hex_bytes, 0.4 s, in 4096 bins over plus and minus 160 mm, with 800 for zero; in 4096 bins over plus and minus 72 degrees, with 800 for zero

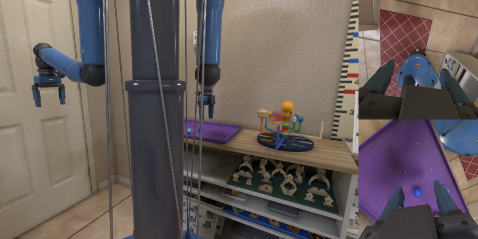R 153 226 1102, 1 100 -1, -78 0 -62, 62. L -589 113 902, -3 100 2, 52 0 85, 94. Base. Camera 339, 0 21 98, 100 1 0

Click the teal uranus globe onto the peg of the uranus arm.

51CAC899F8017FE76E566800800800800800800000800800800
